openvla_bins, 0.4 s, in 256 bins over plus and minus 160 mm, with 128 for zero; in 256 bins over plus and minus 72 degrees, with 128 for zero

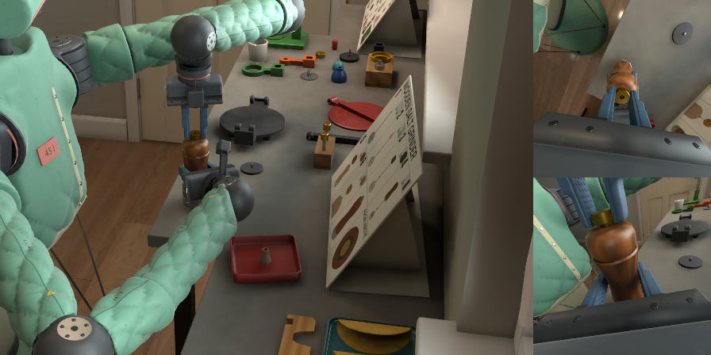R -150 -18 1881, -40 -29 87, 91 -19 36, 47. L -148 -93 1836, -2 86 50, 99 -5 13, 22. Camera 1020, 2 -86 -50

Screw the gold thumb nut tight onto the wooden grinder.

128 128 128 128 128 128 195 128 129 128 128 128 128 98
